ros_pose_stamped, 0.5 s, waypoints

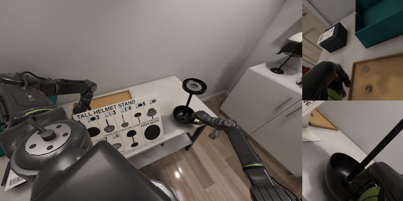R 571 69 49, 9 35 -93, 25 90 37, 0, tips 13 38 124, 22 50 124, 6 52 126, -10 43 56, -22 41 51. L 159 647 81, 0 0 -100, 100 -3 0, 19, tips 16 -23 106, 17 -71 107, 6 -44 74, -10 -41 66, -22 -39 60. Base. Head 37 46. Camera 87 52 673, 55 41 -73, 60 -80 0
right_pose: {position: {x: 0.5709, y: 0.0686, z: 0.0494}, orientation: {x: 0.134, y: 0.973, z: 0.185, w: 0.023}}
right_gripper: {position: 0.0000}
right_thumb: {thumb_x: 0.0134, thumb_y: 0.0377, thumb_z: 0.1241}
right_index: {index_x: 0.0222, index_y: 0.0502, index_z: 0.1242}
right_middle: {middle_x: 0.0058, middle_y: 0.0520, middle_z: 0.1258}
right_ring: {ring_x: -0.0103, ring_y: 0.0428, ring_z: 0.0562}
right_little: {little_x: -0.0219, little_y: 0.0414, little_z: 0.0511}
left_pose: {position: {x: 0.1588, y: 0.6473, z: 0.0808}, orientation: {x: 0.718, y: 0.696, z: 0.001, w: 0.002}}
left_gripper: {position: 0.0190}
left_thumb: {thumb_x: 0.0162, thumb_y: -0.0232, thumb_z: 0.1060}
left_index: {index_x: 0.0172, index_y: -0.0709, index_z: 0.1073}
left_middle: {middle_x: 0.0063, middle_y: -0.0435, middle_z: 0.0742}
left_ring: {ring_x: -0.0102, ring_y: -0.0406, ring_z: 0.0659}
left_little: {little_x: -0.0215, little_y: -0.0394, little_z: 0.0597}
base: {forward: 0.0000, left: 0.0000, turn_left: 0.000}
head: {pan: 0.644, tilt: 0.810}

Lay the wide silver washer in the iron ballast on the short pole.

right_pose: {position: {x: 0.5710, y: 0.0686, z: 0.0501}, orientation: {x: 0.134, y: 0.973, z: 0.185, w: 0.023}}
right_gripper: {position: 0.0005}
right_thumb: {thumb_x: 0.0148, thumb_y: 0.0496, thumb_z: 0.1202}
right_index: {index_x: 0.0209, index_y: 0.0428, index_z: 0.1205}
right_middle: {middle_x: 0.0055, middle_y: 0.0470, middle_z: 0.1232}
right_ring: {ring_x: -0.0106, ring_y: 0.0423, ring_z: 0.0557}
right_little: {little_x: -0.0215, little_y: 0.0413, little_z: 0.0510}
left_pose: {position: {x: 0.0772, y: 0.6786, z: 0.0406}, orientation: {x: 0.482, y: 0.876, z: -0.001, w: 0.000}}
left_gripper: {position: 0.0187}
left_thumb: {thumb_x: 0.0163, thumb_y: -0.0231, thumb_z: 0.1060}
left_index: {index_x: 0.0172, index_y: -0.0710, index_z: 0.1073}
left_middle: {middle_x: 0.0064, middle_y: -0.0435, middle_z: 0.0743}
left_ring: {ring_x: -0.0102, ring_y: -0.0407, ring_z: 0.0659}
left_little: {little_x: -0.0213, little_y: -0.0395, little_z: 0.0597}
